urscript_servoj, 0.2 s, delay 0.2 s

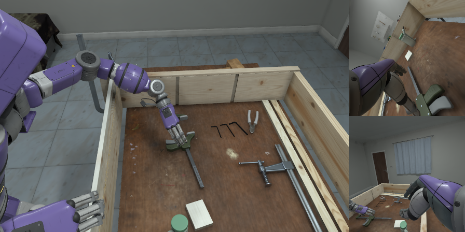R joints 84 114 -23 130 -47 38 -145, 386 -233 506, 25 68 -69, 95 -3 32, 35, tips 15 22 124, 21 72 125, 4 72 125, -12 72 122. L joints 113 56 -110 67 -27 43 66, 615 296 104, 42 -7 -91, -12 98 -14, 96, tips 15 12 123, 21 -106 124, 4 -106 125, -13 -107 122. Torso joints 399. Camera 535 -500 958, 6 73 -68, 100 -8 0
servoj([1.4623, 1.9938, -0.3945, 2.2605, -0.8287, 0.6560, -2.5277]) # right
rq_move(163) # right
set_thumb([0.015, 0.022, 0.124]) # right
set_index([0.021, 0.072, 0.125]) # right
set_middle([0.004, 0.072, 0.125]) # right
set_ring([-0.012, 0.072, 0.122]) # right
servoj([1.9785, 0.9768, -1.9130, 1.1775, -0.4799, 0.7497, 1.1606]) # left
rq_move(0) # left
set_thumb([0.015, 0.012, 0.123]) # left
set_index([0.021, -0.106, 0.124]) # left
set_middle([0.004, -0.106, 0.125]) # left
set_ring([-0.013, -0.107, 0.122]) # left
set_torso([0.399])

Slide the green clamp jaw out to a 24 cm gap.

servoj([2.0277, 0.9635, -1.9941, 1.1303, -0.5882, 0.8461, 1.1979]) # left
